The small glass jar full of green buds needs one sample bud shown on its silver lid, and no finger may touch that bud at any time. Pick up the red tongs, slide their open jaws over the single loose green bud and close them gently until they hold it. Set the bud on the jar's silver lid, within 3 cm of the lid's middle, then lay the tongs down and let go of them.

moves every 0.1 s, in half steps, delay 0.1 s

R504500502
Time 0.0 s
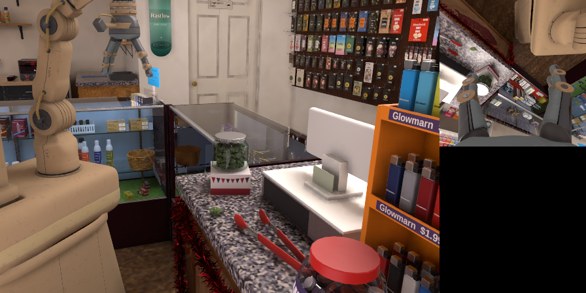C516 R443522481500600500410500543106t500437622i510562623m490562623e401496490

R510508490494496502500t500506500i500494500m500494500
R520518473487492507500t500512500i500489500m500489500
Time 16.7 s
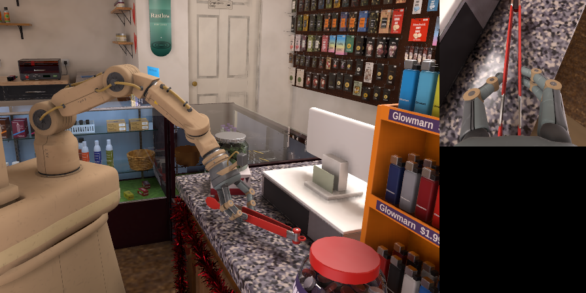C516 R515594446551576459433505426023t500480621i510518622m490518622e440526481

R507458513
R506474508
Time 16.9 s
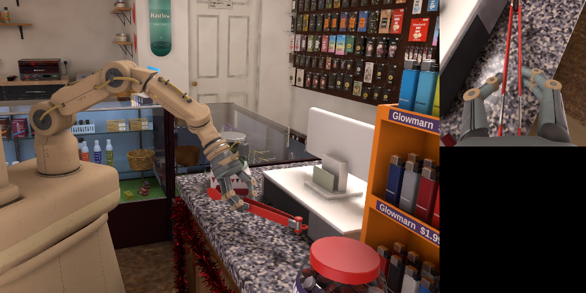C516 R516590447551576459433505426023t500480621i510518622m490518622e440525481

hold
hold
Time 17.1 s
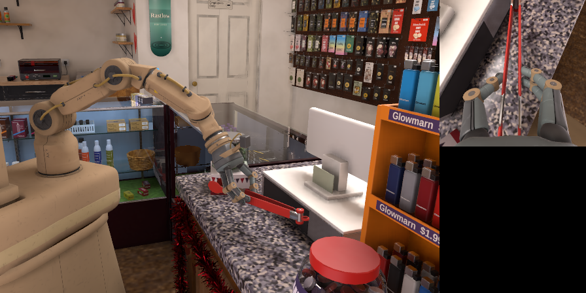C516 R516587448551576459433505426023t500480621i510518622m490518622e439524482

hold
hold
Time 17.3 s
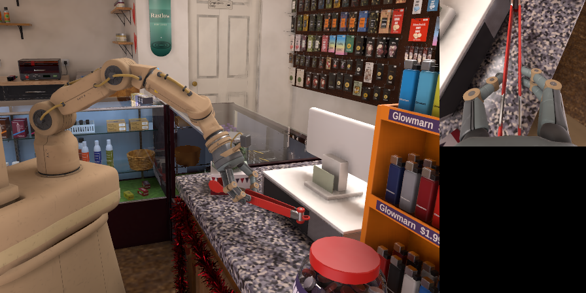C516 R516586448551576459433505426023t500480621i510518622m490518622e439524482

R501474514499498498500
R504448526
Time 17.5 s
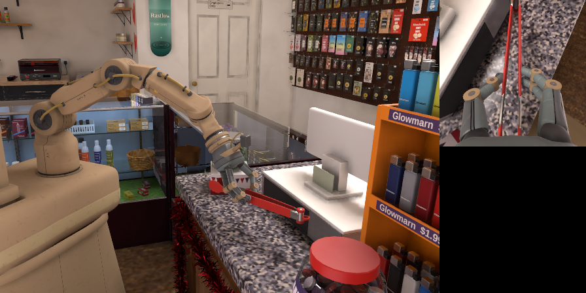C516 R517584448551575459434505425023t500480621i510518622m490518622e439523483

R504428536500498497500
R505418541499498496500
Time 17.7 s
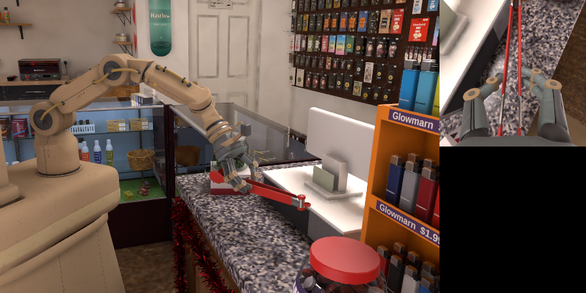C516 R517579451552575459434505425023t500480621i510518622m490518622e438521484

R506414543499498496500
R507412544499498496500
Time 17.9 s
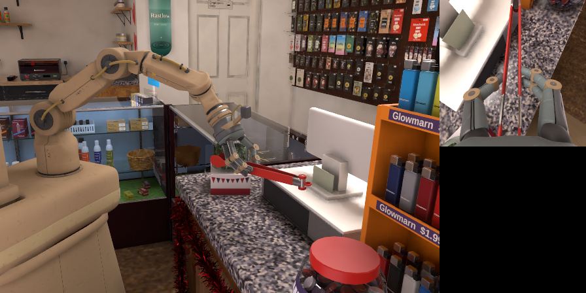C516 R518570455554574459435506425023t500480621i510518622m490518622e436518486

R507414547499496496500
R507420551499496496500
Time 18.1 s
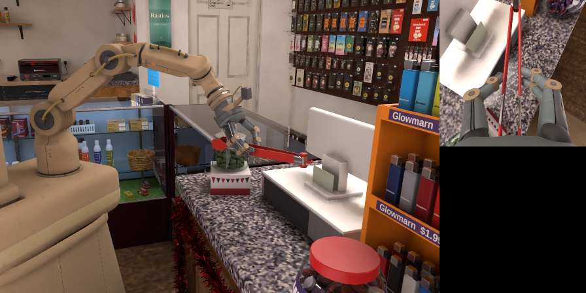C516 R518558461556573460436507424023t500480621i510518622m490518622e434515489

R510436565498496494500
R513454577499496491500
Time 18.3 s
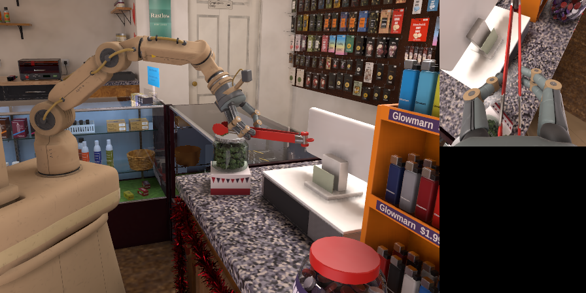C516 R519552466557572460437508423023t500480621i510518622m490518622e434514490

R514478584499496491500
R512500585499494491500
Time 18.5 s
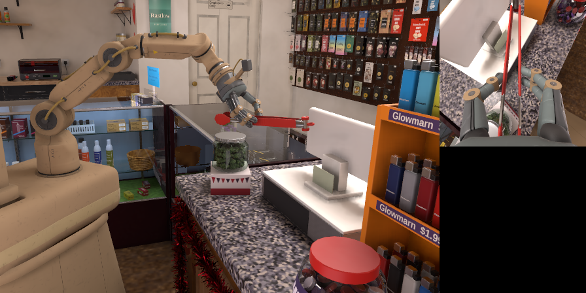C516 R521548475560570461438509422023t500480621i510518622m490518622e434514494

R511514576500494493500
R509518560498496494500
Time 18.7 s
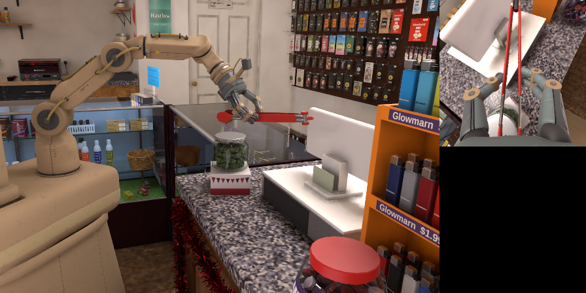C516 R522548484563568461440511421023t500480621i510518622m490518622e434515498

R506512533
R503504510
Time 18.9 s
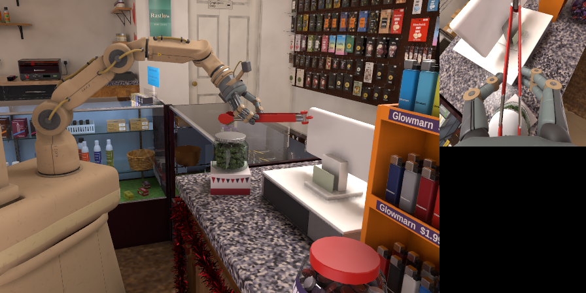C516 R523550489565566461441511420023t500480621i510518622m490518622e434515501

hold
R500500500
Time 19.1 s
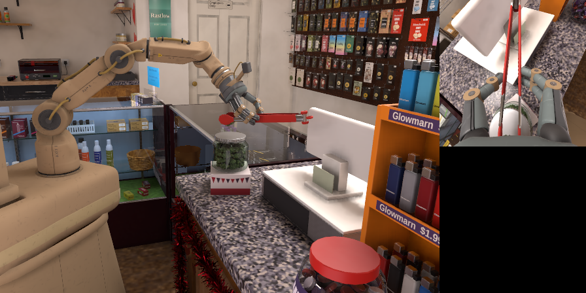C516 R523550490565566462441511420023t500480621i510518622m490518622e434516501

hold
hold
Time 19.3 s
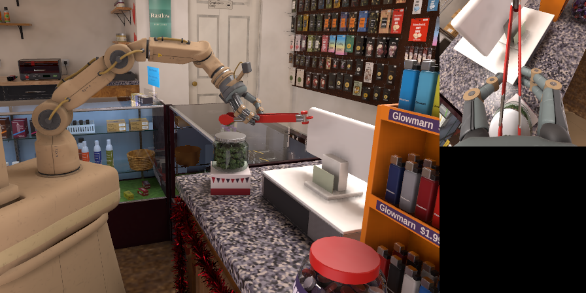C516 R523551490565566462441511420023t500480621i510518622m490518622e434516501

hold
R505512504
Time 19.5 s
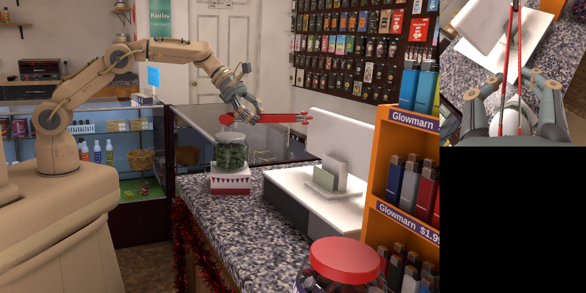C516 R523551490565566462441511420023t500480621i510518622m490518622e434516501

R510524507
R509526509
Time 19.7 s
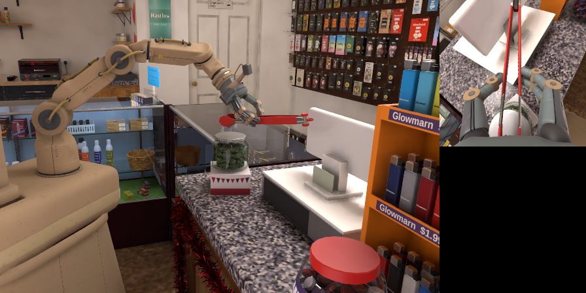C516 R524552490565566462441511420023t500480621i510518622m490518622e435516501

R506522505
R501518502
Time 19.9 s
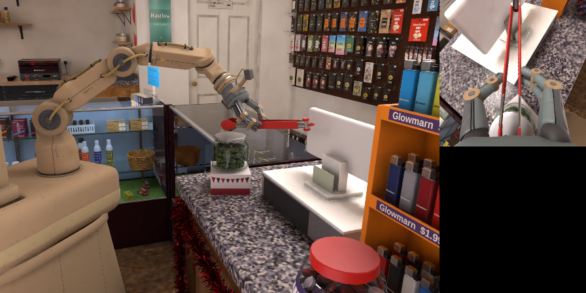C516 R525555491565566462441511420023t500480621i510518622m490518622e436518502

R500514500
hold
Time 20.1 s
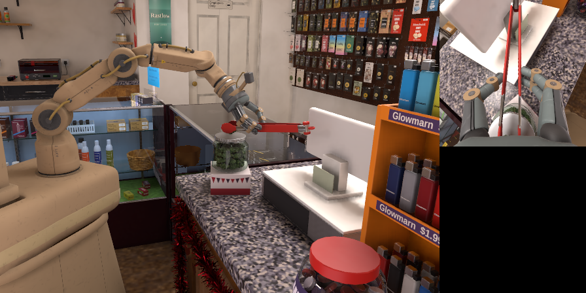C516 R525557491565566462441511420023t500480621i510518622m490518622e436518502

R500502503
hold
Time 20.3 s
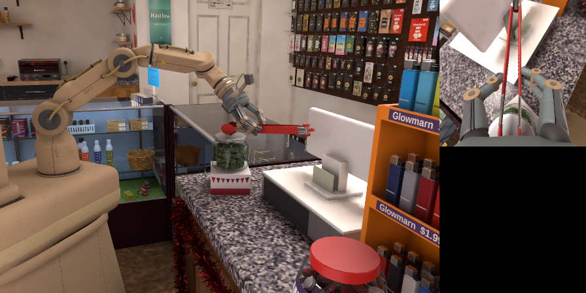C516 R525558491565566462441511420023t500480621i510518622m490518622e436518502

hold
Rt500506499i500494499m500495499
R500500500t500502500i500498500m500498500
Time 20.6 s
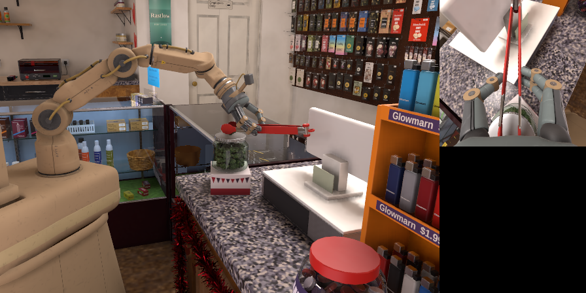C516 R525558491565566462441511420023t500480621i510518622m490518622e436518502

Rt500499500i500501500m500501500
Ri500501500m500501500
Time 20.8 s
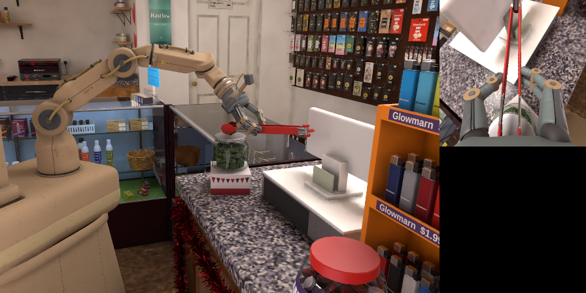C516 R525558491565566462441511420024t500480622i510518623m490518622e436518502

Rt500499499i500502499m500502499
hold
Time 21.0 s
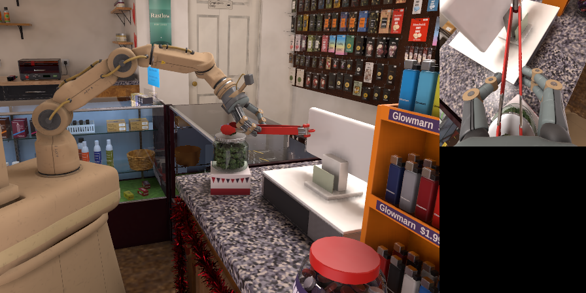C516 R525558491565566462441511420029t500477622i510520623m490520623e436518502

Rm500499499
hold
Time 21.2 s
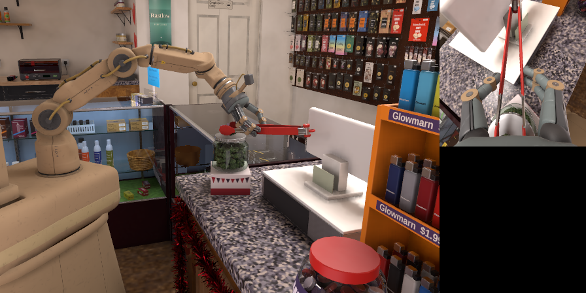C516 R525558491565566462441511420033t500475622i510522623m490523622e436518502

Rt500502500i500499500m500499500
Rt500504499i500497500m500497500
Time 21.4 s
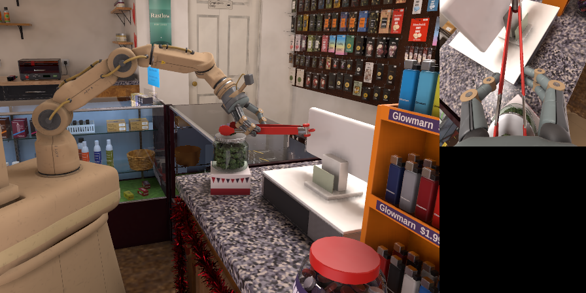C516 R525558491565566462441511420034t500475622i510523622m490523622e436518502

hold
R501496502m500497500
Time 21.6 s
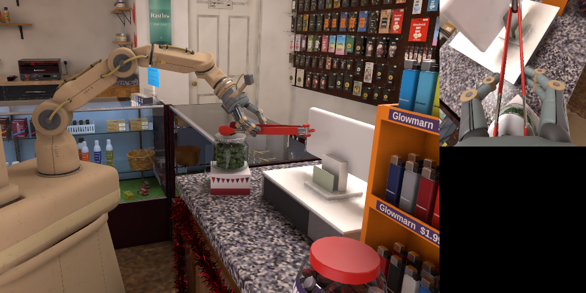C516 R525558491565566462441511420034t500475622i510523623m490523623e436518502

R503478500t500503500
R503458498
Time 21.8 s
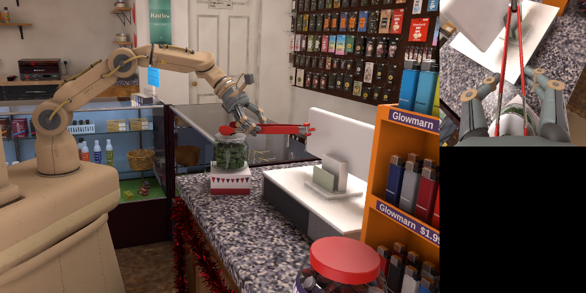C516 R525557491565566462441511420033t500475621i510523623m490523623e436518502

R501450494i500498500
R498454487500502500500
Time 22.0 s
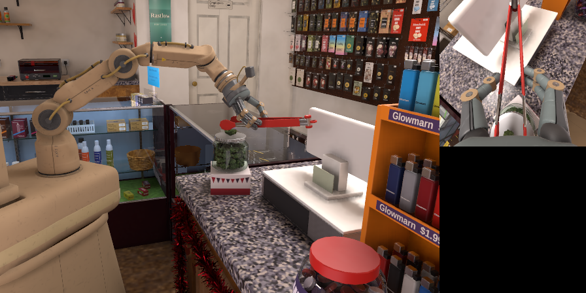C516 R525552490565566462441511420034t500475622i510523623m490523623e436519502

R486470463502508503500m500498500
R474488440505512506500
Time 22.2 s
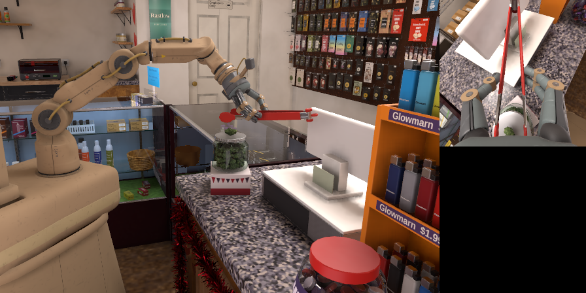C516 R524547488564567461440511421034t500475622i510523623m490523623e437519501

R467500427504514509500
R465506424504514509500
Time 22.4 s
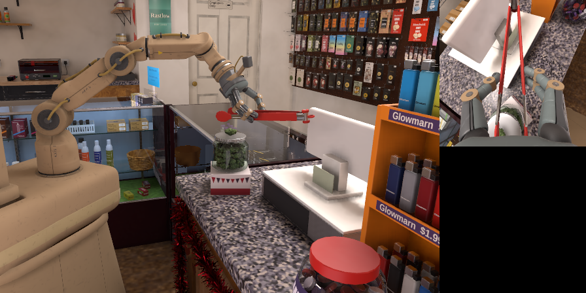C516 R521547480560569460436511424034t500475622i510523623m490524623e435517499

R469516426504514509500
R472528431503514510500t500502499
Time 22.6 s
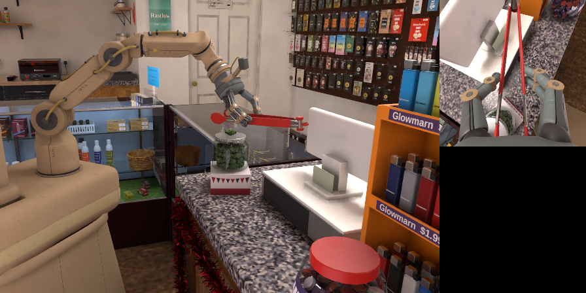C516 R517549470554573458431510428034t500475622i510523623m490524623e433514493

R481546440501512509500
R489562451502510506500
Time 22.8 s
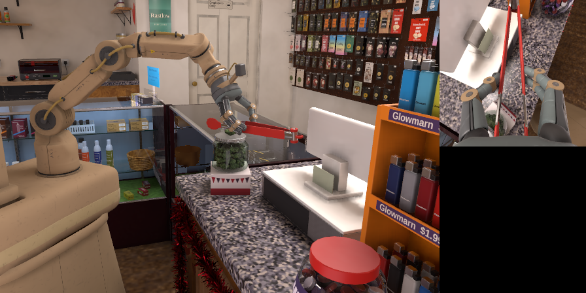C516 R514554463550575456427508432035t500474622i510523623m490524623e433514491

R498572462501508504500t500503500
R503578473500506503500
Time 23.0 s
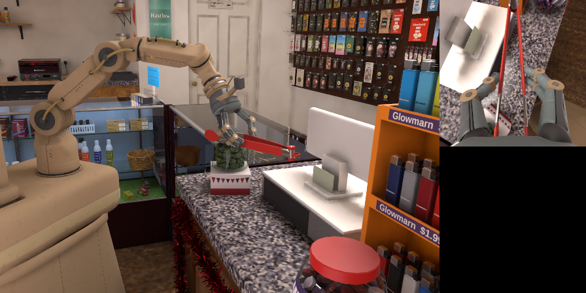C516 R514561458547576455425508434035t500474622i510523623m490524623e434515489

R506580481500504503500
R508580484
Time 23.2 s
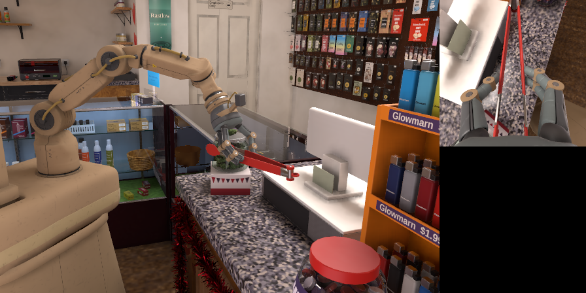C516 R514568456546576455424507435035t500474622i510523623m490524623e435516488

R508582484501504502500
R508582484
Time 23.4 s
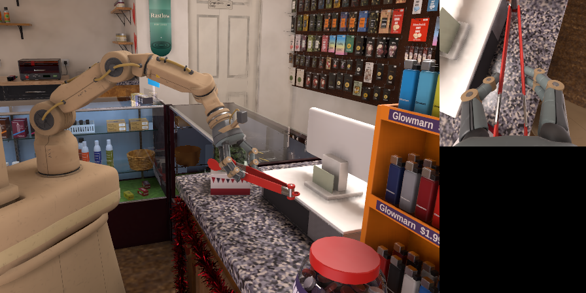C516 R515577454545577454424507436035t500474622i510523623m490524623e437520487

R507578485500502503500
R508570487500502503500
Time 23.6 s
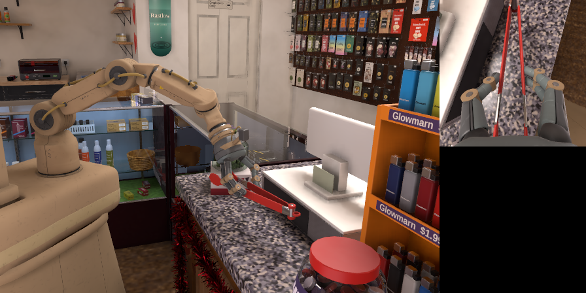C516 R516586452544577454423506437035t500474622i510523623m490524623e440524486

R509558491
R506546495
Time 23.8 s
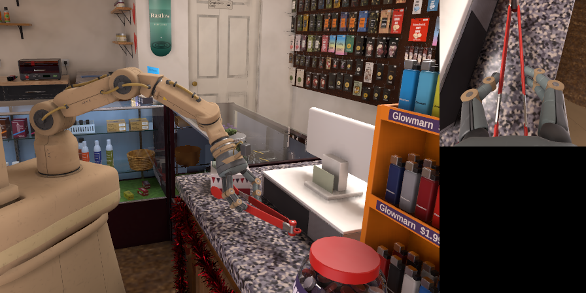C516 R517595450543578454422505437035t500474622i510523623m490524623e444532485

R504538499
R506530501
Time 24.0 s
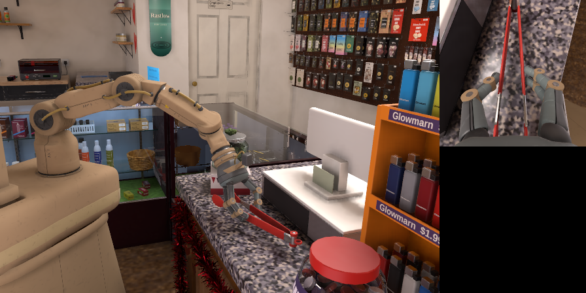C516 R517600450543578454422505437035t500474622i510523623m490524623e445535484

R504516502
hold
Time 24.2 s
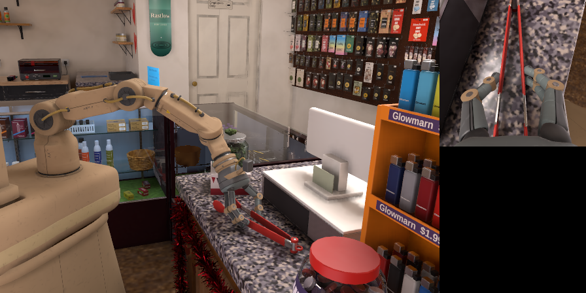C516 R518602450543578454422505437035t500474622i510523623m490524623e445536484

hold
R500500503t500502499i500498499m500498499
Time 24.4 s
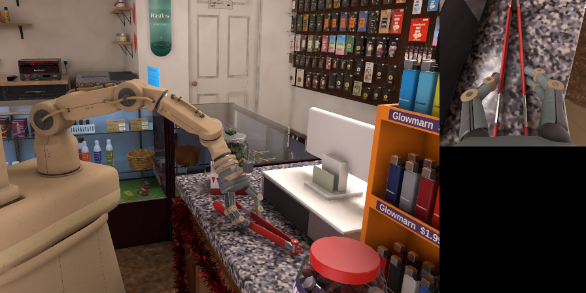C516 R518602450543578454422506437035t500474622i510523623m490524623e445537484

Rt500501500i500499500m500499500
Rt500499500i500501500m500501500
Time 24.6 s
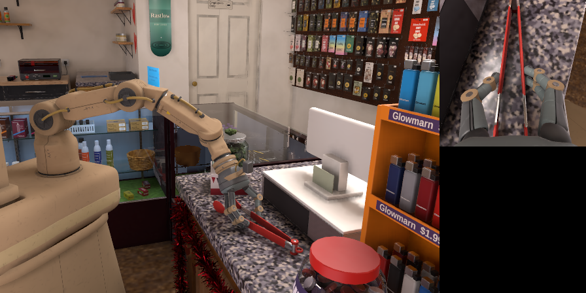C516 R518602450543578454422506437035t500474622i510523623m490524623e445537484

Rt500499500i500502500m500502500
Rt500499500i500502500m500502500
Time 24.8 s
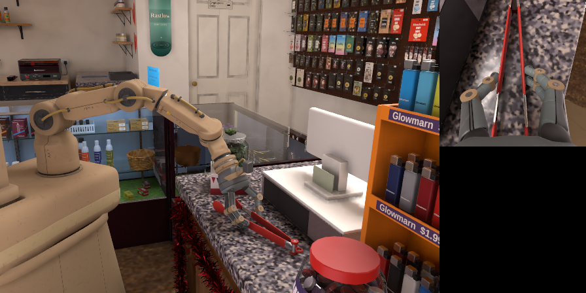C516 R518602450543578454422506437039t500471623i510525623m490525623e445537484

Rt500499500i500502500m500503500
Rt500496500i500506500m500506500
